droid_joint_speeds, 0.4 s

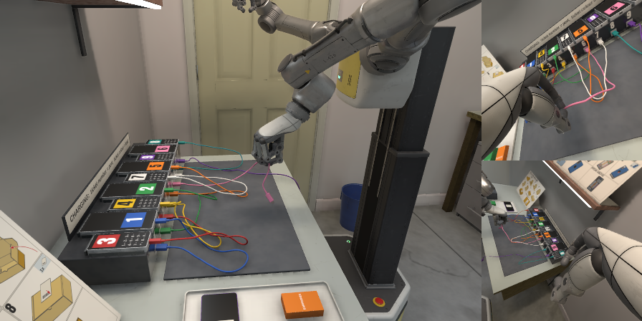R joints 80 68 -27 102 -72 93 -160, 477 -167 520, -13 12 -98, 72 69 0, 12, tips 16 31 122, 18 71 124, 7 47 80, -11 44 71. L joints 102 96 -123 139 -139 55 -85, 431 369 133, 0 0 -100, -97 -24 0, 0, tips 19 -44 122, 20 -57 124, 7 -49 68, -11 -47 60. Torso joints 771. Base. Camera 516 1117 487, -1 -91 -41, -100 1 0

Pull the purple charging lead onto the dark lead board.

[0.01, 0.00, 0.00, 0.00, 0.00, 0.00, 0.01, 0.89, 0.000, 0.000, 0.000, 0.000, 0.000, 0.000, 0.000, 0.000, 0.000, 0.000, 0.000, 0.000, 0.02, 0.02, -0.01, 0.00, 0.00, -0.01, -0.02, 1.00, 0.000, 0.000, 0.000, 0.000, 0.000, 0.000, 0.000, 0.000, 0.000, 0.000, 0.000, 0.000, -0.001, 0.000, 0.000, 0.000]
